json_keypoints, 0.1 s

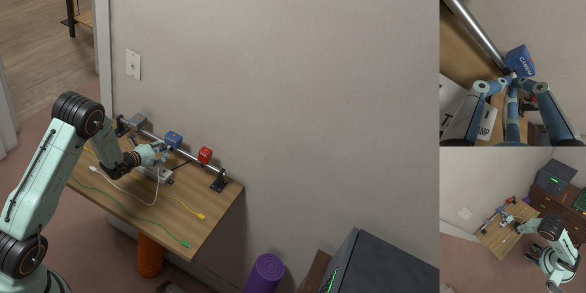R 621 -3 106, 94 -17 -28, 0 -86 51, 0, tips 0 -10 147, 3 2 144, -9 5 147. Base. Camera -295 -591 1150, 69 27 -67, 49 -85 16
{"arm": {"points": [507.5, 17.3, 139.8, 620.9, 5.3, 101.1, 620.8, -12.1, 111.6], "thumb": [0.0, -9.9, 146.6], "index": [3.4, 2.4, 144.2], "middle": [-9.3, 5.0, 146.9]}, "base": [0.0, 0.0, 0.000]}

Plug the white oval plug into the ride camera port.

{"arm": {"points": [509.8, 16.9, 139.5, 623.3, 4.8, 101.1, 623.2, -12.3, 111.4], "thumb": [0.0, -3.4, 143.6], "index": [-1.2, -0.6, 141.5], "middle": [1.0, -1.2, 141.2]}, "base": [0.1, 0.0, 0.000]}
